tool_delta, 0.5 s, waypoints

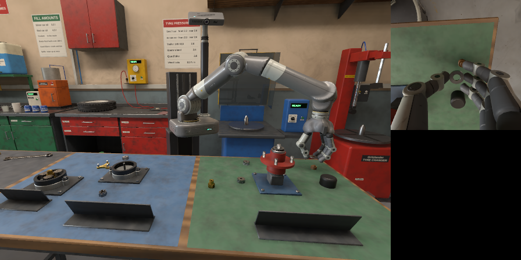R 541 334 775, 0 100 0, 98 0 -19, 31, tips 0 -26 175, 30 23 177, 0 28 178, -30 23 177. Base. Camera 1261, 0 26 96, 100 1 0

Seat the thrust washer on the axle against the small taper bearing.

R430414402501501452485t500504499i500500500m500493498r500500500 B500500500
